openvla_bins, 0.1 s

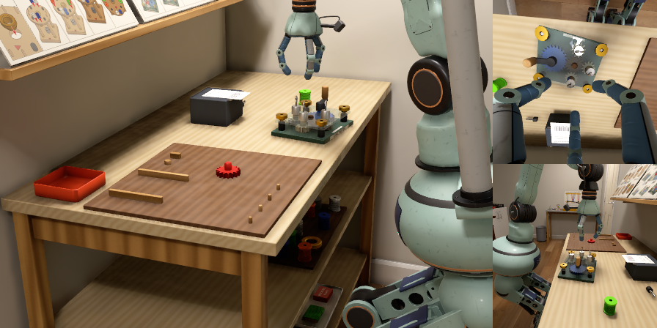R 144 -239 1704, 1 93 35, -73 25 -64, 68, tips 0 -49 147, 34 19 147, -34 19 147. Base. Camera 554, -1 -93 -36

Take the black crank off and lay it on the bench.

131 128 132 128 140 133 87 128 132 128 128 128 128 128 128 128 128 128 128
